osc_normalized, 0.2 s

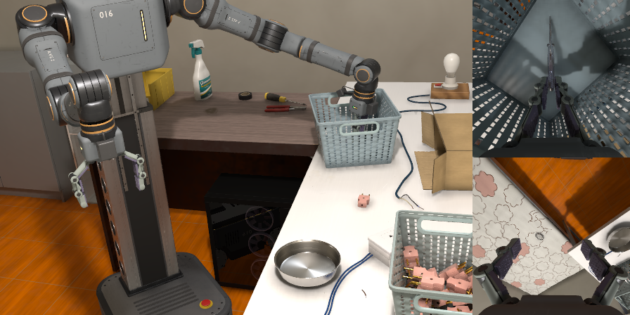R 641 -216 271, 0 0 -100, 0 100 0, 106. L 319 650 52, -16 -3 -99, -25 97 1, 12. Camera 1676 -406 806, -82 38 -42, 45 89 -9

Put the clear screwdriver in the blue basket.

[-0.002, -0.001, 0.001, 0.000, 0.000, 0.000, -1.00, 0.013, -0.007, -0.082, 0.020, -0.127, 0.009, 0.96]
